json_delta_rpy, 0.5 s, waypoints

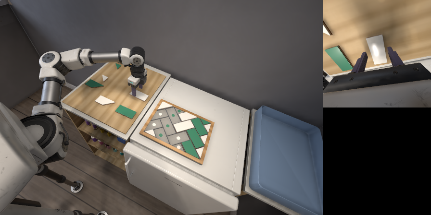R 712 40 901, 0 0 -100, 97 24 0, 58. Base. Camera 302 -382 1537, 52 31 -80, 65 -75 13

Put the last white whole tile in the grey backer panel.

{"arm": {"position": {"x": 0.7, "y": -0.4, "z": -22.0}}}
